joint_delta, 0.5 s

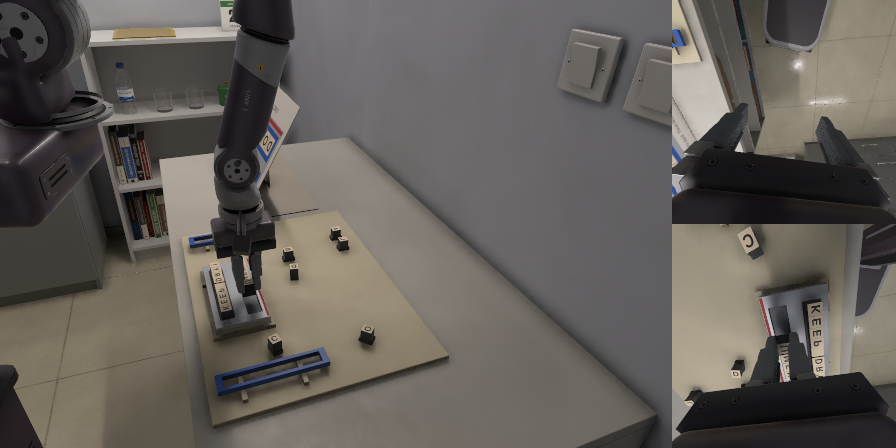R joints 83 41 50 106 0 -16 -99, 87 -407 885, 0 0 -100, -27 96 0, 17. L joints -35 20 42 93 0 24 35, 350 -16 1031, 0 0 -100, 0 100 0, 94. Torso joints 873. Base. Camera -559 -495 1381, 86 -8 -51, -9 -100 2

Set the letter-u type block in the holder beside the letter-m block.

R494521501480500497506495 B500500500
